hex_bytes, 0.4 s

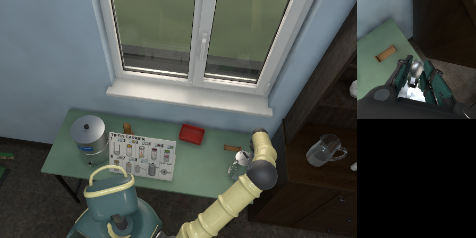R 541 1498 817, 21 97 13, 51 0 -86, 29. Base. Camera 1735, 3 82 57, 100 -4 0

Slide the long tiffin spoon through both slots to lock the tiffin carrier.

7FA8037FE8008008007FF800800800
